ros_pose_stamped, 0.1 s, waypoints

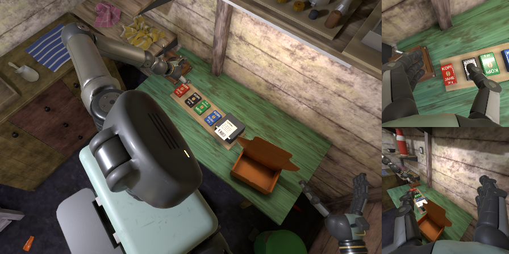R 478 -241 535, 53 85 -7, 84 -51 19, 126, tips 0 -75 145, 23 74 147, 0 74 147, -23 74 147. L 489 550 181, 63 9 -77, -13 -97 -21, 88, tips 0 54 145, 23 -52 146, 0 -52 146, -23 -52 146. Base. Camera 83 -133 1212, 22 35 -91, 83 -56 -1
right_pose: {position: {x: 0.4775, y: -0.2406, z: 0.5355}, orientation: {x: -0.604, y: -0.414, z: -0.625, w: 0.271}}
right_gripper: {position: 0.1261}
right_thumb: {thumb_x: 0.0000, thumb_y: -0.0753, thumb_z: 0.1451}
right_index: {index_x: 0.0230, index_y: 0.0736, index_z: 0.1467}
right_middle: {middle_x: 0.0000, middle_y: 0.0736, middle_z: 0.1467}
right_ring: {ring_x: -0.0230, ring_y: 0.0736, ring_z: 0.1467}
left_pose: {position: {x: 0.4888, y: 0.5497, z: 0.1811}, orientation: {x: -0.937, y: 0.095, z: -0.326, w: 0.080}}
left_gripper: {position: 0.0884}
left_thumb: {thumb_x: 0.0000, thumb_y: 0.0539, thumb_z: 0.1454}
left_index: {index_x: 0.0230, index_y: -0.0522, index_z: 0.1464}
left_middle: {middle_x: 0.0000, middle_y: -0.0522, middle_z: 0.1464}
left_ring: {ring_x: -0.0230, ring_y: -0.0522, ring_z: 0.1464}
base: {forward: 0.0000, left: 0.0000, turn_left: 0.000}

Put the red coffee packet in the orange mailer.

right_pose: {position: {x: 0.4774, y: -0.2408, z: 0.5351}, orientation: {x: -0.603, y: -0.414, z: -0.625, w: 0.271}}
left_pose: {position: {x: 0.4829, y: 0.5532, z: 0.1642}, orientation: {x: -0.935, y: 0.097, z: -0.331, w: 0.081}}
left_gripper: {position: 0.0888}
left_thumb: {thumb_x: 0.0000, thumb_y: 0.0544, thumb_z: 0.1453}
left_index: {index_x: 0.0230, index_y: -0.0518, index_z: 0.1467}
left_middle: {middle_x: 0.0000, middle_y: -0.0518, middle_z: 0.1467}
left_ring: {ring_x: -0.0230, ring_y: -0.0518, ring_z: 0.1467}
base: {forward: -0.0002, left: -0.0003, turn_left: 0.000}
